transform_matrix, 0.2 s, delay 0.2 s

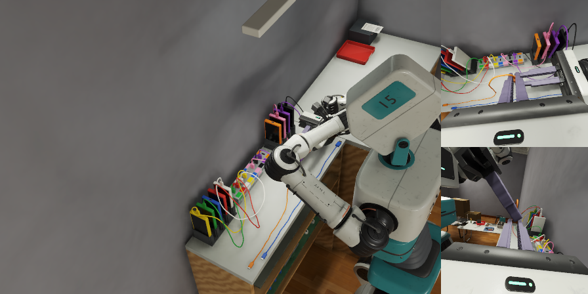R 429 -88 187, 0 100 0, 100 0 0, 15. L 430 -77 212, 64 0 -77, 0 -100 0, 7. Base. Camera -141 1035 1544, 44 -53 -72, -83 -55 -11
right matrix: -0.003 1.000 0.003 0.429 0.003 -0.003 1.000 -0.088 1.000 0.003 -0.003 0.187; gripper: 0.015
left matrix: 0.769 -0.005 0.640 0.430 -0.005 -1.000 -0.001 -0.077 0.640 -0.003 -0.769 0.212; gripper: 0.007
base: 0.000 0.000 0.000

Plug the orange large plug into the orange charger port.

right matrix: -0.002 1.000 0.001 0.428 0.005 -0.001 1.000 -0.088 1.000 0.002 -0.005 0.187; gripper: 0.028
left matrix: 0.769 -0.007 0.640 0.430 -0.005 -1.000 -0.005 -0.078 0.640 0.001 -0.769 0.212; gripper: 0.000
